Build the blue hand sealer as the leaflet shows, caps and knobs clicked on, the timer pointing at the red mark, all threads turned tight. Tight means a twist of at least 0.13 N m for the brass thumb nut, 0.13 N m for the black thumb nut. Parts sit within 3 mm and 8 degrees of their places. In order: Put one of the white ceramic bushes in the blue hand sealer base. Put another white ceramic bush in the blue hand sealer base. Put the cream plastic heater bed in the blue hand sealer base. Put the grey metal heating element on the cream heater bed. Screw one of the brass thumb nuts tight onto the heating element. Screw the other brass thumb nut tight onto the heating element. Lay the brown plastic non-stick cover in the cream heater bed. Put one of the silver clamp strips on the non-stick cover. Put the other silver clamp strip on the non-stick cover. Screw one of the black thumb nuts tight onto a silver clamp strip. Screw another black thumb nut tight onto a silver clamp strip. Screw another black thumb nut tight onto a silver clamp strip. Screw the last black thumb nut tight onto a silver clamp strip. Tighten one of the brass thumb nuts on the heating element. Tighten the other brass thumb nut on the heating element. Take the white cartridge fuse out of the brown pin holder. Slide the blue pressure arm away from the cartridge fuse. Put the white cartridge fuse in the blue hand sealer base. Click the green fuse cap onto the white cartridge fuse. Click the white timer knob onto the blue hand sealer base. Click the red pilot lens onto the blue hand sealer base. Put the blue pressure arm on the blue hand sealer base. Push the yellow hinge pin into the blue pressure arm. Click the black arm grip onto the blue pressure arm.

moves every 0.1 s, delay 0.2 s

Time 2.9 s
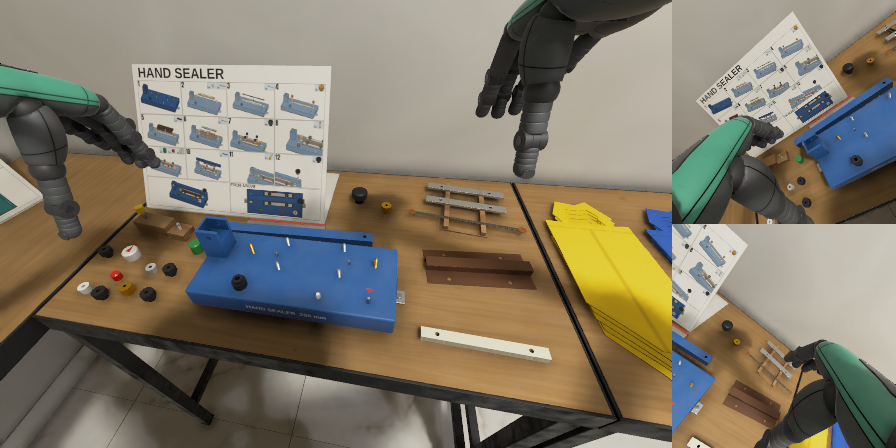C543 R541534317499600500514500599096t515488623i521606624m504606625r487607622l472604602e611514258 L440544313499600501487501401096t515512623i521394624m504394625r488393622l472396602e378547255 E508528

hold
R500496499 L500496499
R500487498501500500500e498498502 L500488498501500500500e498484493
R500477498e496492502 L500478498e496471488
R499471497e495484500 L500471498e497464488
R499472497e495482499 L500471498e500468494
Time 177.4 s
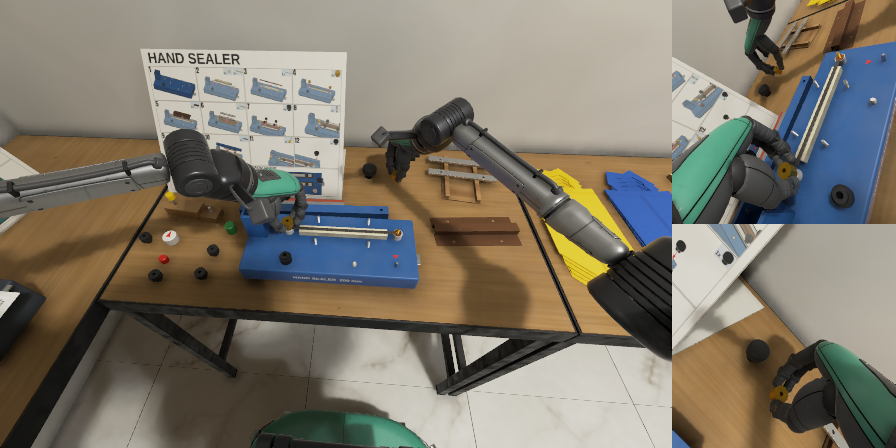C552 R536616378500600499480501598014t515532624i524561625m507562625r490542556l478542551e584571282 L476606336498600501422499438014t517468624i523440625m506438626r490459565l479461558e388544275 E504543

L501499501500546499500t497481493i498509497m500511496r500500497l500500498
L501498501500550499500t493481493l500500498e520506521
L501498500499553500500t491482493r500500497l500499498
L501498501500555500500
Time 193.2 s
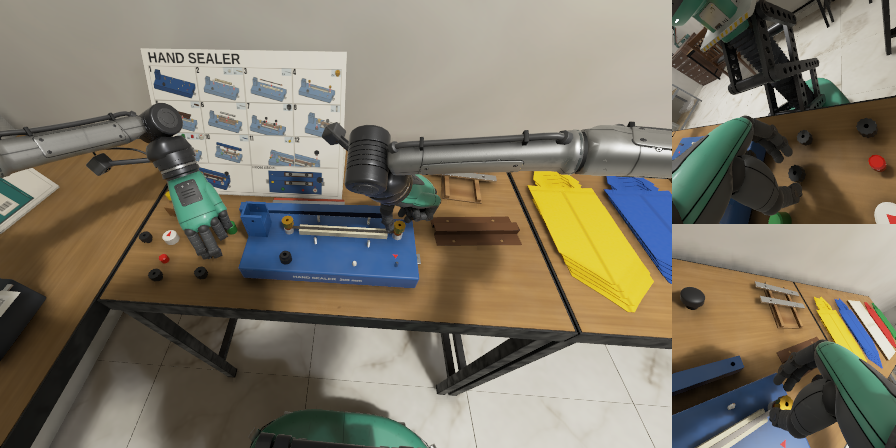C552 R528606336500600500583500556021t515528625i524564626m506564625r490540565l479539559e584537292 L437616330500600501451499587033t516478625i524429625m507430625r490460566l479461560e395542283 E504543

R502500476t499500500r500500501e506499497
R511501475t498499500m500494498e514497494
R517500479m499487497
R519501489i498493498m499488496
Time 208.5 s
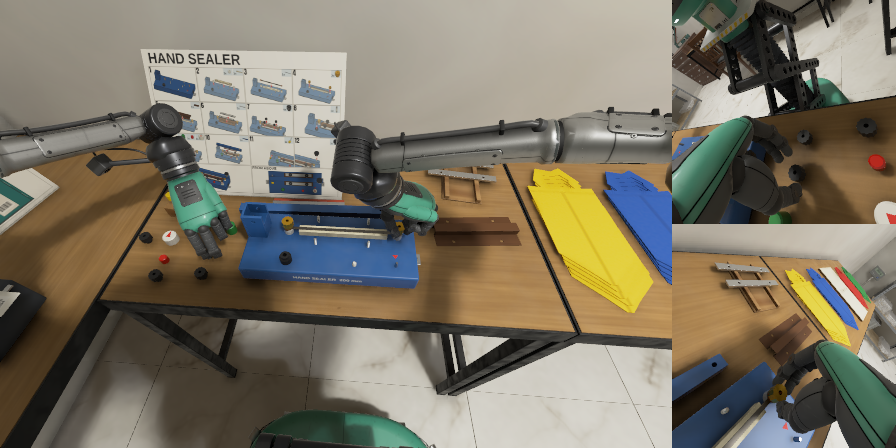C552 R530607332500600500597500524008t507536623i524561625m506558624r490542556l478541551e579535294 L437616331500600501451499587033t516478625i524429625m507430625r490460566l479461560e394542283 E504543

Rt517516495i497488496m500497499
R499499504500508501500t517514495m500499499e494493502
R499499504500526501500t516514495i497490496e481483505
R499499504500535500500t516513496m499500500e475480506
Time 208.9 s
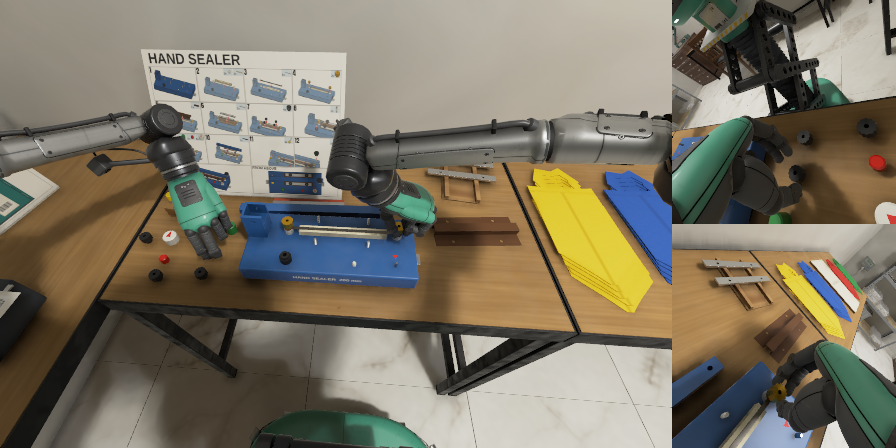C552 R530607332501600500598499518008t508536623i524561626m506557623r490543556l478542551e578534295 L437616331500600501451499587033t516478625i524429625m507430625r490460566l479461560e394542284 E504543

R500498504500524500500t516514495i497487495m500500501e482487504
Rt518517494i497485495m500498500
R501499503500502501500t516519493i497484494
Rm500496498
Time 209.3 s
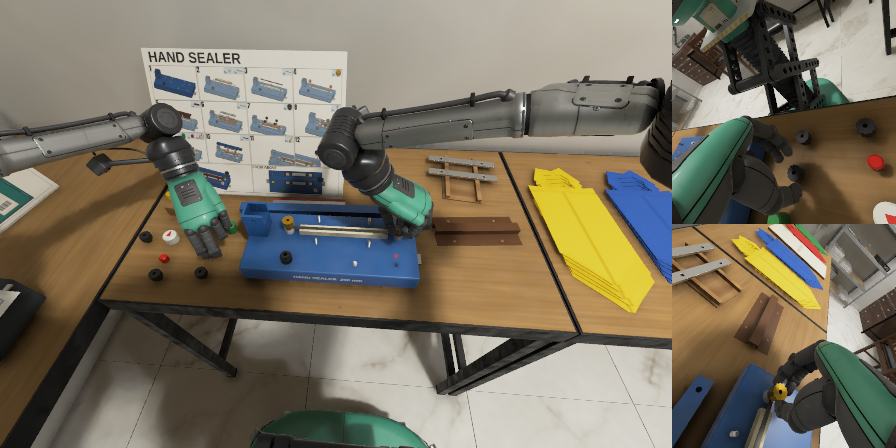C552 R530607332501600500599499486011t511534623i523562626m505558624r490543556l478541551e572529296 L437616331500600501451499587033t516478625i524429625m507430625r490460566l479461560e395542283 E504543

hold
Rt509512496i498490497m500499499
Rt501502499i500498499m500500501
Rt500499500i500501500m500501500
Rt501499500i500502500m500502500
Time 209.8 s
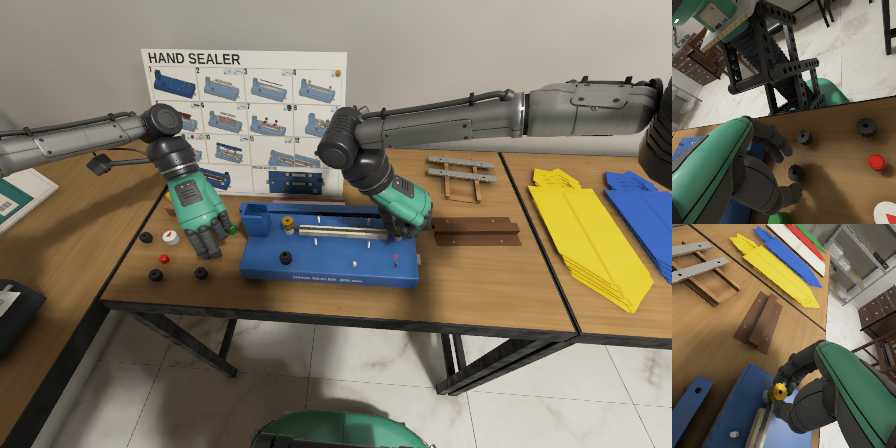C552 R530607332501600500599499486012t510533623i523562626m505558624r490543556l478541551e571529296 L437616331500600501451499587033t516478625i524429625m507430625r490460566l479461560e394542283 E504543

Rt502499500i500502500m500503500
R501500502t502498500i500503500m500503500
R501497502t502496500i500504500m500505500
R501491501t504492501i500506500m500509501r500499502l500499501
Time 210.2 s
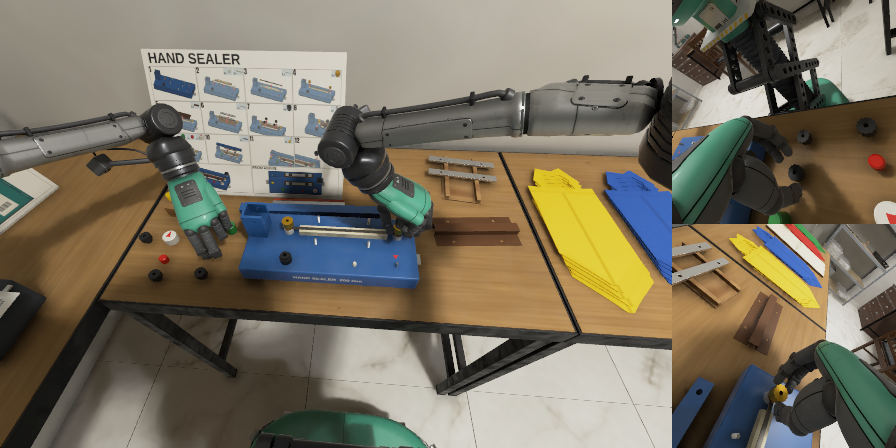C552 R530607332501600500599499486018t510530623i524565626m505561624r490543556l478541551e571529296 L437616330500600501451499587033t516478625i524429625m507430625r490460566l479461560e394542283 E504543

R502483500500498500500t505493501i500504500m501508501r500498506l501498505e500481498
R505477500500495500500t503496501r500499504e503473496
R509477501500490500500r500499506l500499503
R514488503499485500500r500499505l500500502
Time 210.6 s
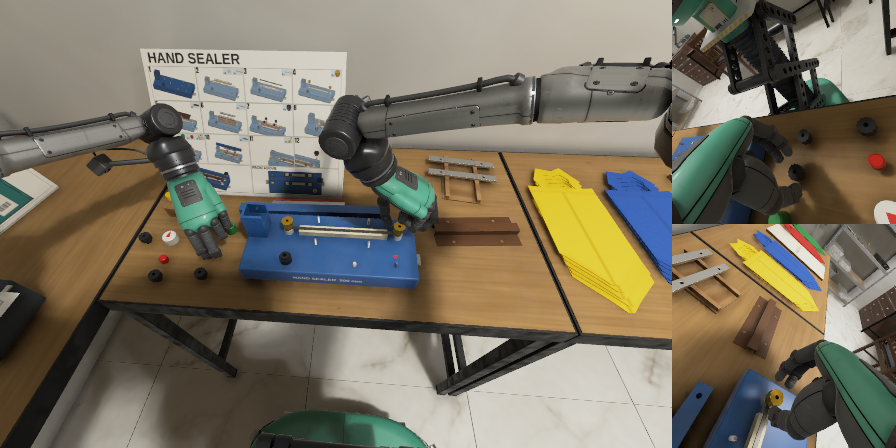C552 R531601333500600501599500489032t515523624i524570626m506570625r490541560l479540555e572522295 L437616330500600501451499587033t516478625i524429625m507430625r490460566l479461560e394542283 E504543

R517499505500481500500r500498503
R518504505500480500500r500500502l501500502
R518503504500480500500r500500501
R518503504500481500500r500500501l500500502
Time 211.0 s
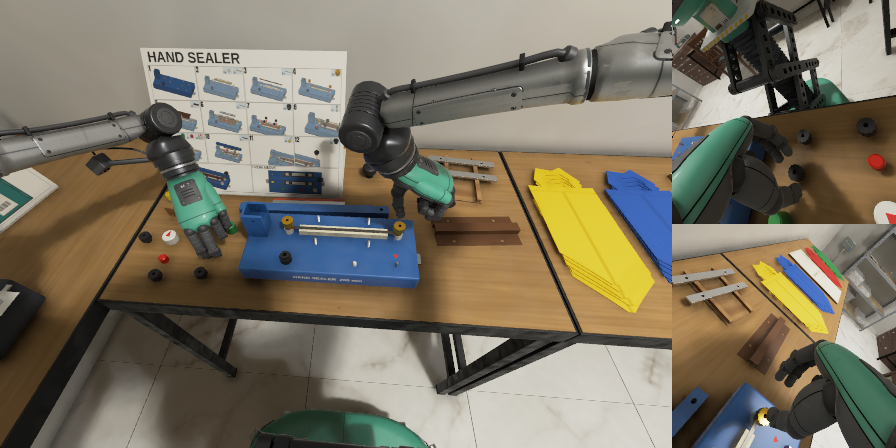C552 R537598334500600500599500514033t514523625i524570626m506570625r490540565l478539557e579518292 L437616330500600501451499587033t516478625i524429625m507430625r490460566l479461560e394542283 E504543

R518504504500481500500l500500502
R518504504500480500500
R518503504500480500500
R518503504501481500500
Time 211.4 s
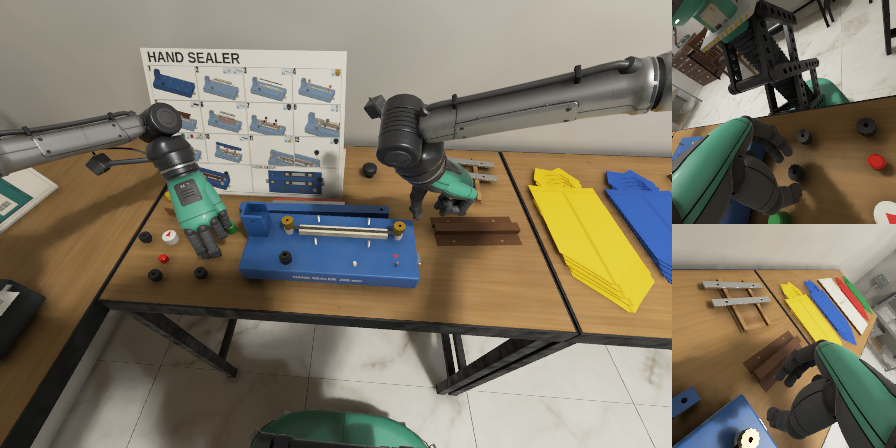C552 R545600336500600500591500541033t514523625i524570626m506570625r490540566l478539559e589517288 L437616330500600501451499587033t516478625i524429625m507430625r490460566l479461560e394542283 E504543

R518504504501481500500
R518504504500480500500
R518503504500480500500
R518503504500480500500e526507480
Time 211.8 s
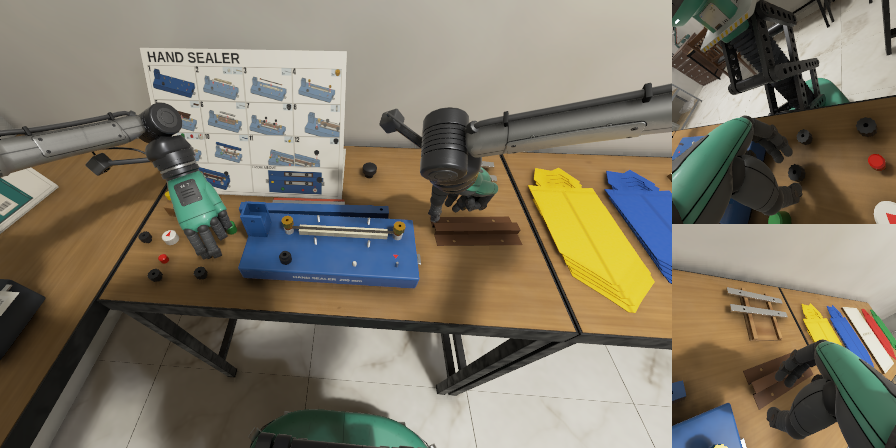C552 R552601338500600500576500565033t514523625i524570626m506570625r490540566l479539559e599517281 L437616330500600501451499587033t516478625i524429625m507430625r490460566l479461560e394542283 E504543

R517503504500481500500e528512478
R518504504500481500500e528514476
R518504504501480500500e524512476
R518504504501480500500e523515475
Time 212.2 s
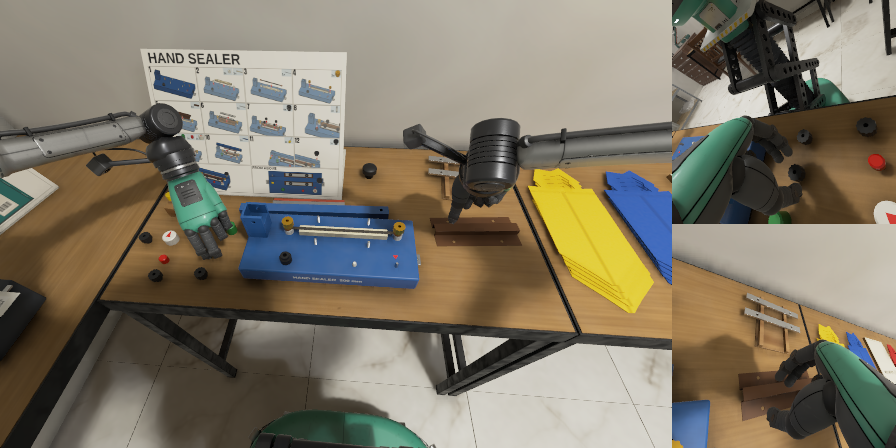C552 R560603340500600500555500583033t514523625i524570626m506570625r490540566l479539559e610521273 L437616331500600501451499587033t516478625i524429625m507430625r490460566l479461560e394542283 E504543

R518503504500481500500e521513475
R518504504500481500500
R518502505501480501500e516509475
R518503504501480500500e514511477
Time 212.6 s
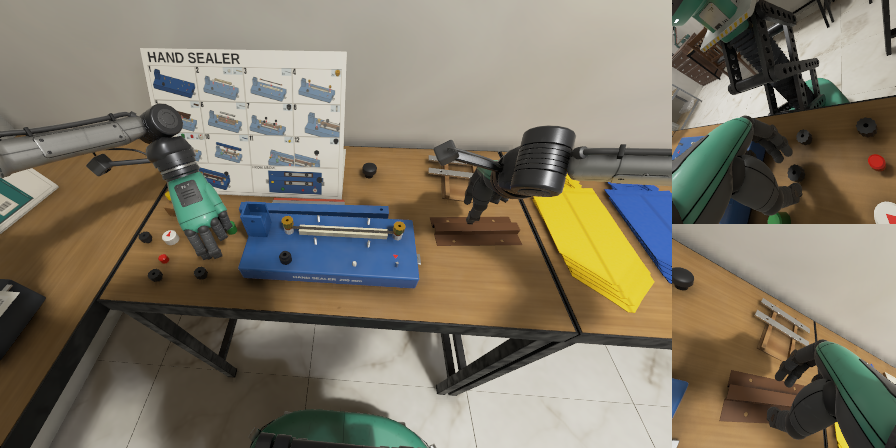C552 R567605341501600500529500596033t514523625i524570626m506570625r490540566l479539559e618525263 L437616330500600501451499587033t516478625i524429625m507430625r490460566l479461560e394542283 E504543

R517509504500482500500
R513523503500486500500
R509529503500491500500
R504527501500496500500
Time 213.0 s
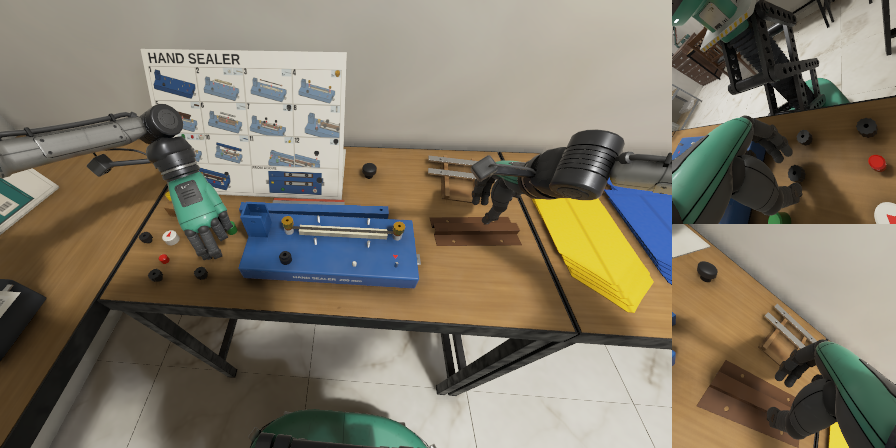C552 R574610343500600500504500600033t514523625i524570626m506571625r490540566l479539559e622530257 L437616330500600501451499587033t516478625i524429625m507430625r490460566l479461560e394542283 E504543

R501517500
R500508499
hold
hold
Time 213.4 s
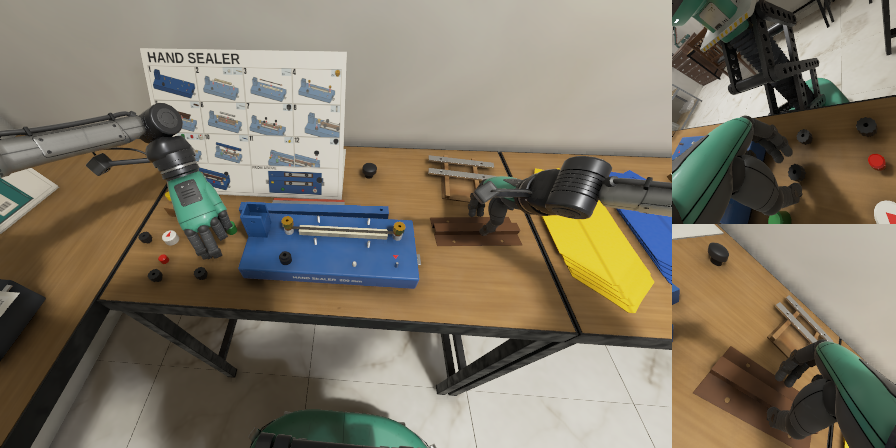C552 R575618343501600500501500600033t514523625i524570626m506571625r490540566l479539559e622533258 L437616330500600501451499587033t516478625i524429625m507430625r490460566l479461560e394542283 E504543

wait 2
R500501500
R499504499
R499507499
R500508500t501504500i500496500m500497500
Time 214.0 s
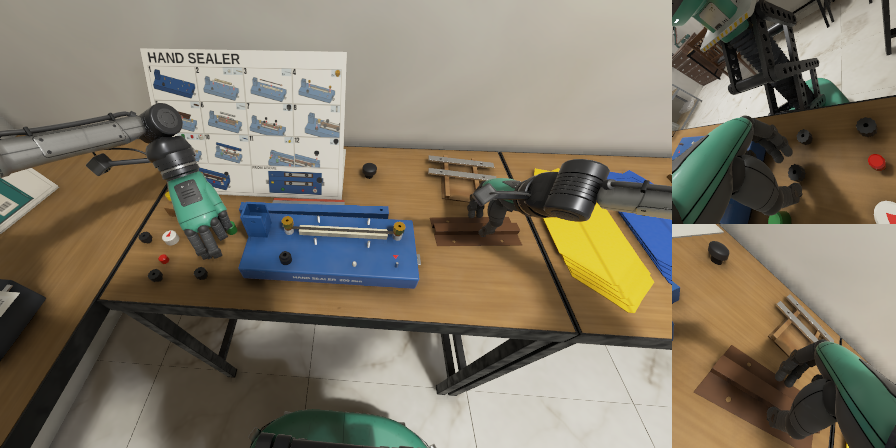C552 R575619343500600500501500600033t514523625i524570626m506571625r490540566l479539559e622533258 L437616330500600501451499587033t516478625i524429625m507430625r490460566l479461560e394542283 E504543

R500507500t501506500i500494500m500495500
R500505500t500506500i500494500m500495500
R500502500t500506500i500494500m500495500
Rt500505500i500494500m500495500
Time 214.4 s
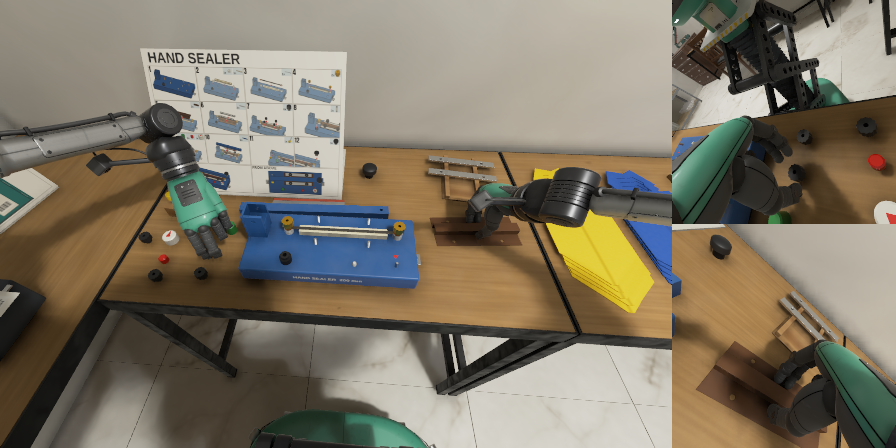C552 R575622343501600500501500600022t515528625i524565626m506566625r490540566l479539559e621534259 L437616330500600501451499587033t516478625i524429625m507430625r490460566l479461560e394542283 E504543

Rt500501500i500498500m500495500
Rt500503499i500497499m500499500
Rt501509497i499495498m500498498r500500499l500500499
Rt501515496i499493498m500496498r500500497l501500497
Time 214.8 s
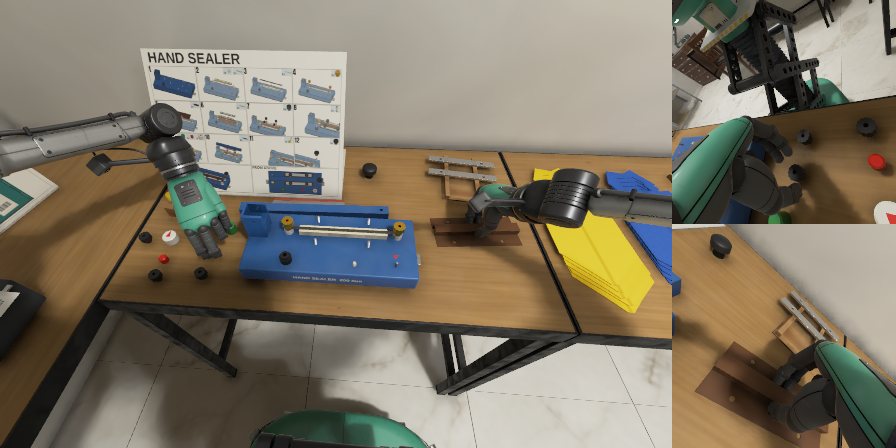C552 R575622343501600500501500600018t515529625i524562626m506562626r490540566l479539559e621534259 L437616330500600501451499587033t516478625i524429625m507430625r490460566l479461560e394542283 E504543

R500499500t502517495i499492497m500494497
R500497500r500500497l501501497
R500493500r500500497
R500490500l500500498
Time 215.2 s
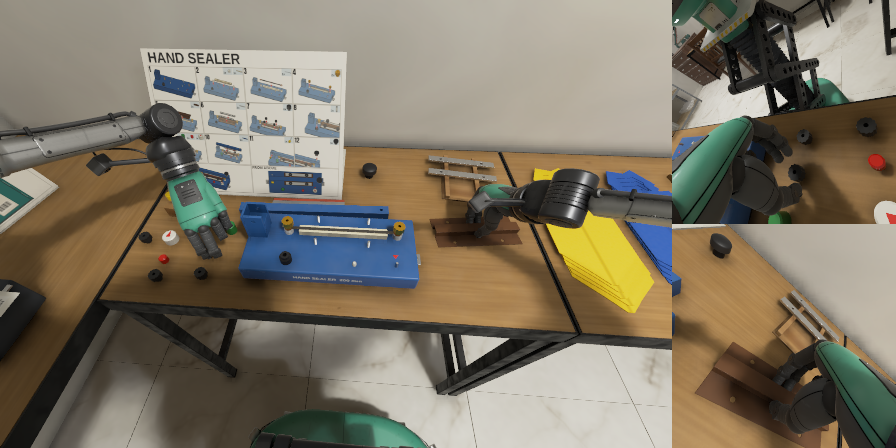C552 R575621343501600500501500600016t515531624i524562625m507563625r490540562l479540556e621534259 L437616330500600501451499587033t516478625i524429625m507430625r490460566l479461560e394542283 E504543

R500489500r500500497l500500498
R500490500
R500494499r500501497l500501498e502502496
R500497499
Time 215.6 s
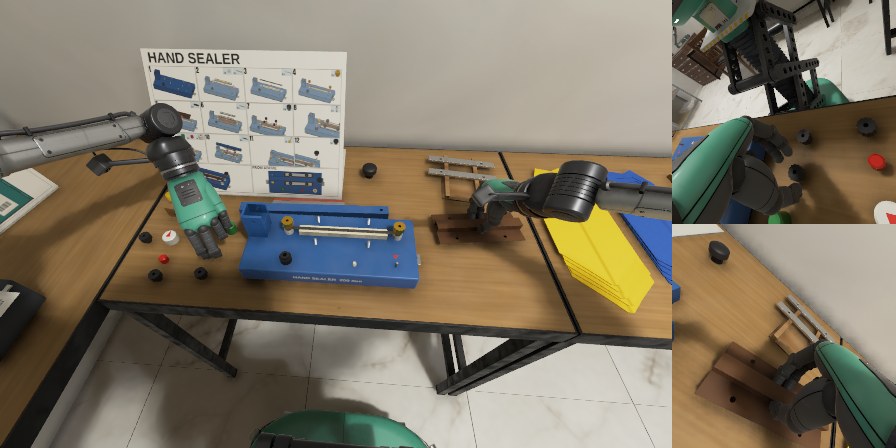C552 R575618343501600500501500600016t515531624i524562625m507563625r490540559l479540554e622533258 L437616330500600501451499587033t516478625i524429625m507430625r490460566l479461560e394542283 E504543

hold
Rr500501499l500501498
R500498500
R499493500
R498485500r499501499
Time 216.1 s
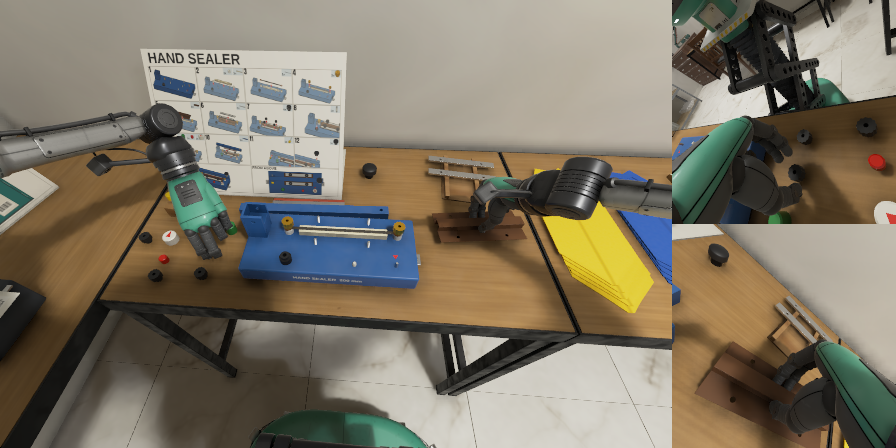C552 R575617343500600500501500600016t515531624i524562625m507563625r490541557l478541551e622534257 L437616330500600501451499587033t516478625i524429625m507430625r490460566l479461560e394542283 E504543

R492473499
R483464498
R470464496500501500500
R459470495500502500500e489487519
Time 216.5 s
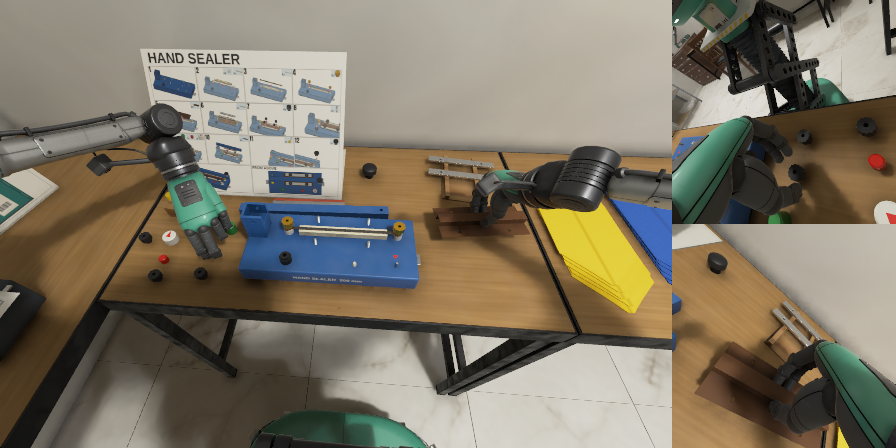C552 R573609343500600500501500600016t515531624i524562625m507563625r490542556l478542551e623531256 L437616330500600501451499587033t516478625i524429625m507430625r490460566l479461560e394542283 E504543

R451478494499502500500
R448483494499502500500
R447486493500503500500
R447490492500503500500e473491533
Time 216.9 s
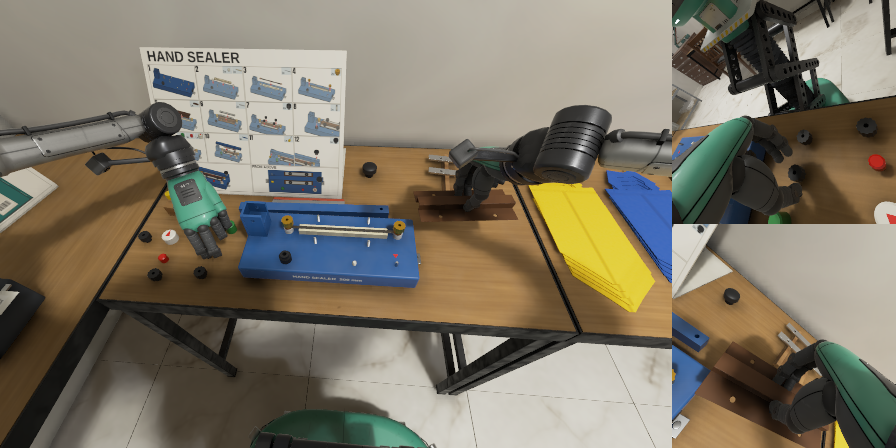C552 R555597341500600500503500600016t515531624i524562625m507563625r490542556l478542551e617526265 L437615330500600501451499587033t516478625i524429625m507430625r490460566l479461560e394542283 E504543

R446492493500502500500e468490534
R446493494500502500500e463492534
R446496493500503500500e460496533
R446498493500503500500e456497531
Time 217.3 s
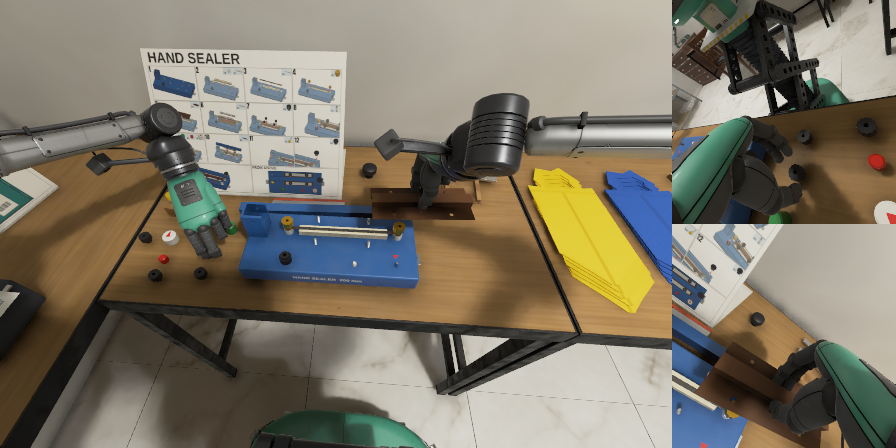C552 R533594338500600500507500600016t515531624i524562625m507563625r490542556l478542551e604523279 L437616331500600501451499587033t516478625i524429625m507430625r490460566l479461560e394542283 E504543

R447503493500502500500t503515496r500501499
R450507494500502500500
R466521495
R483531498500501500500e479515510
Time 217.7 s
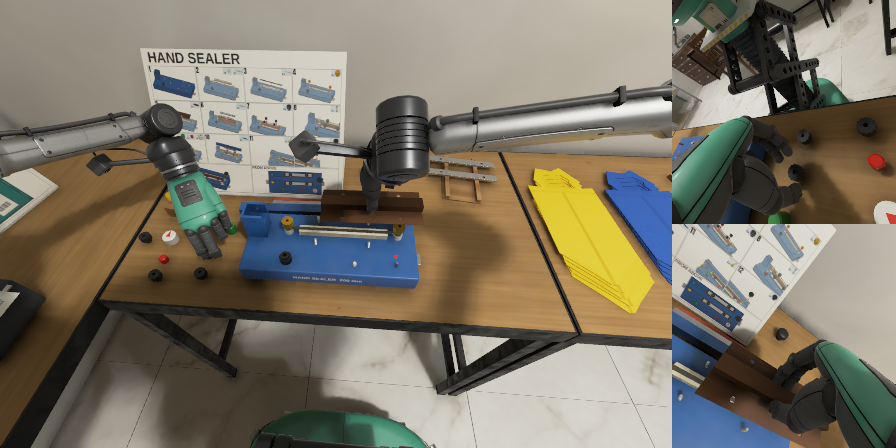C552 R511594336501600500511500599016t515531625i524562625m507563625r490543556l478542551e586524291 L437616330500600501451499587033t516478625i524429625m507430625r490460566l479461560e394542283 E504543

R496528500
R500518500
R501509499
hold
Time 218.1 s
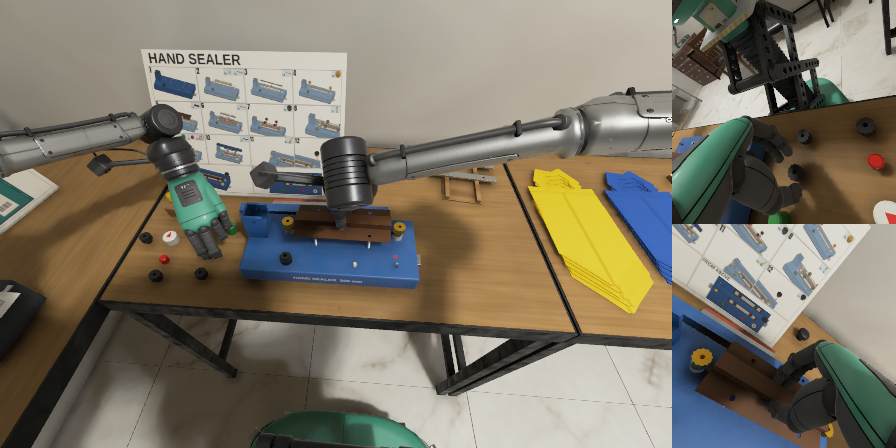C552 R504604335501600500512500599016t516531625i524562625m507563625r490543556l478542550e580529293 L437616331500600501451499587033t516478625i524429625m507430625r490460566l479461560e395542283 E504543

hold
hold
R500499499500499500500
R500499499499498501500
R500501499499498501500
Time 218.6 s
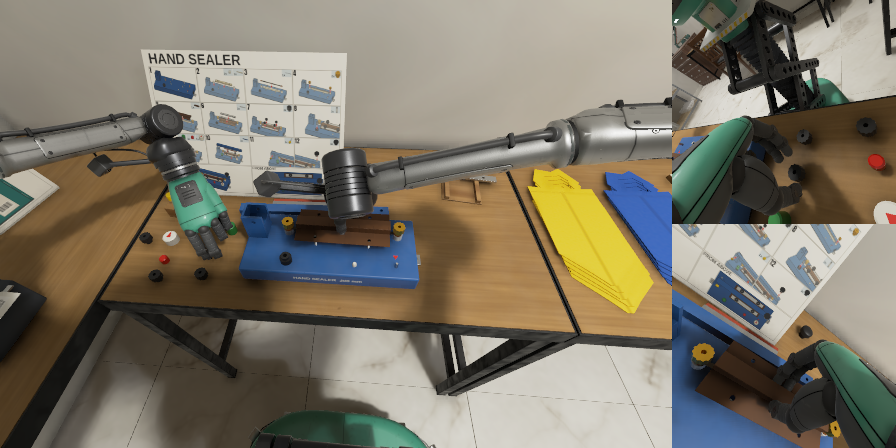C552 R504606335501600500512500599016t516531625i524562625m507563625r490543556l478542550e580530294 L437616331500600501451499587033t516478625i524429625m507430625r490460566l479461560e395542283 E504543

R500503499
R500505499
R500504500
R500503500
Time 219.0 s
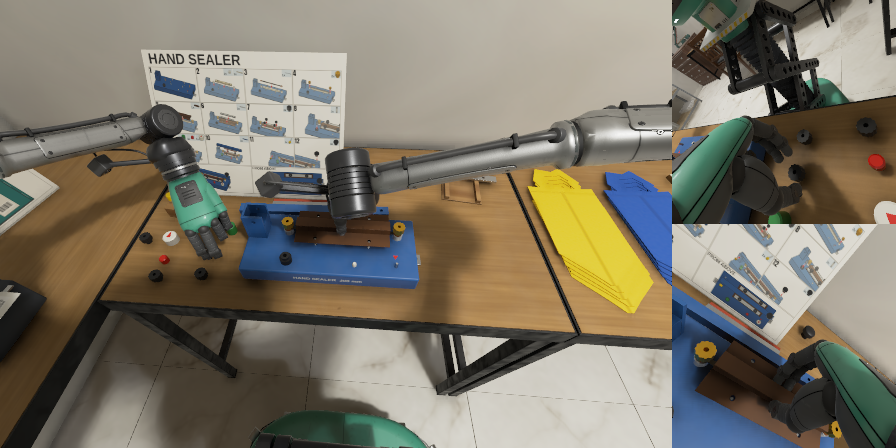C552 R504607335500600499510501599016t516531625i524562625m507563625r490543556l478542550e581530293 L437616331500600501451499587033t516478625i524429625m507430625r490460566l479461560e394542283 E504543

hold
hold
hold
hold
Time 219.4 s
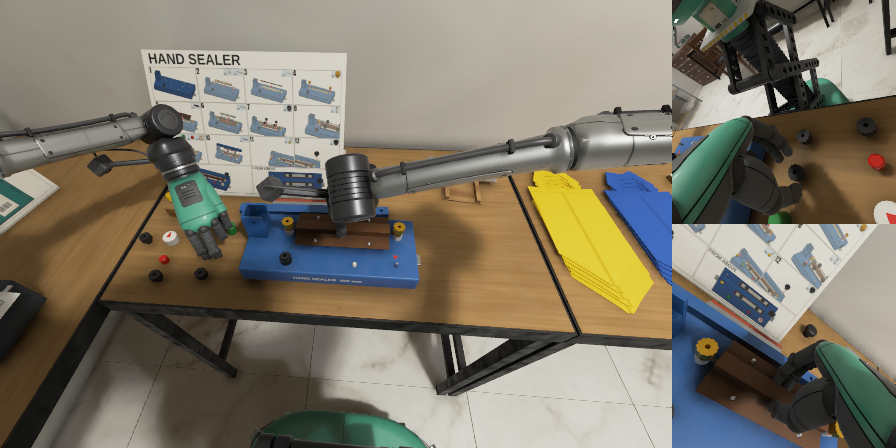C552 R504608335500600499510501599016t516531625i524562625m507563625r490543556l478542550e581531293 L437616331500600501451499587033t516478625i524429625m507430625r490460566l479461560e395542283 E504543

R500502500
R500504500
R500506500
R500506500t502512496i499493498m499495498
Rt501504499i499498499m500498499
Rt500499500i500501500m500501500
